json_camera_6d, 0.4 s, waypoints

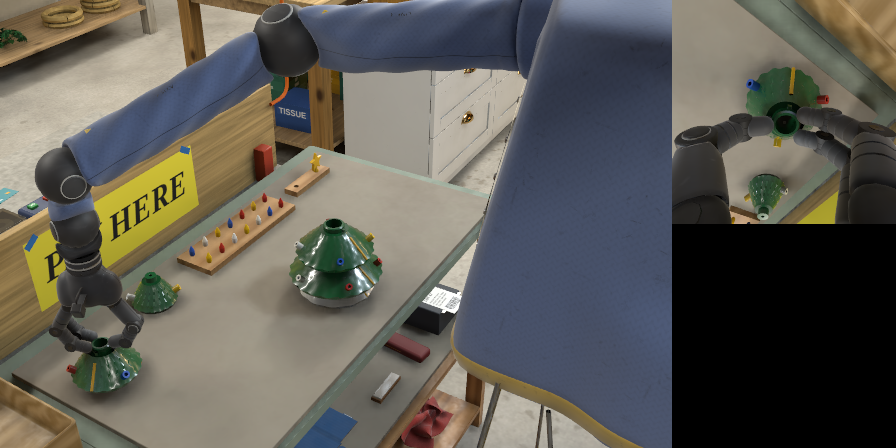R -426 222 1487, 2 84 54, -100 -1 5, 25, tips 0 -24 158, 15 24 160, -15 23 160. Base. Camera 1070, -3 -84 -54
{"arm": {"position": [-0.426, 0.222, 1.487], "rotation": [-0.045, 0.543, -0.839, -0.999, -0.010, 0.047], "gripper": 0.025, "thumb": [0.000, -0.024, 0.158], "index": [0.015, 0.024, 0.160], "middle": [-0.015, 0.023, 0.160]}, "base": [0.000, 0.000, 0.000]}

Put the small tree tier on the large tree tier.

{"arm": {"position": [-0.360, 0.160, 1.498], "rotation": [0.140, 0.529, -0.837, -0.990, 0.091, -0.108], "gripper": 0.010, "thumb": [0.000, -0.007, 0.149], "index": [0.015, 0.009, 0.153], "middle": [-0.015, 0.008, 0.152]}, "base": [0.000, 0.000, 0.000]}
